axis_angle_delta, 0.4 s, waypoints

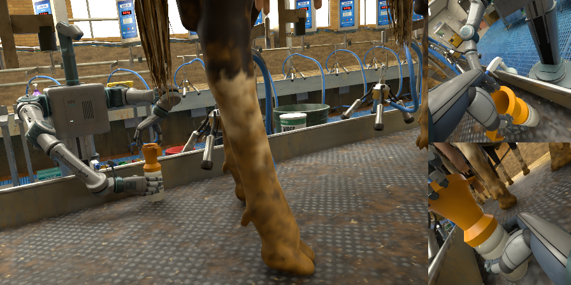R 585 140 218, -46 85 -25, 88 48 0, 63, tips 16 6 123, 21 84 123, 4 84 123, -13 85 120, -28 78 107. L 575 146 361, 0 0 -100, 55 84 0, 53, tips 16 -13 122, 21 -80 123, 4 -82 123, -13 -77 119, -28 -87 105. Camera 1968 -396 664, -84 51 -21, 53 84 -9

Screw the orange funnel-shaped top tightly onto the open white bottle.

right position: -0.1 0.0 0.0; rotation: 0.54 -0.48 0.69 0.3; gripper: 4.8; thumb: -0.1 3.2 -0.8; index: 0.0 -2.0 -0.1; middle: 0.0 -1.2 -0.2; ring: 0.0 -0.4 0.0
left position: 0.3 0.1 -0.5; rotation: -0.01 0.01 -1.00 40.1; gripper: 3.9; thumb: -0.2 -2.9 -0.8; index: -0.1 1.7 -0.2; middle: 0.1 1.2 -0.2; ring: 0.1 0.5 -0.1; little: 0.0 0.3 0.0
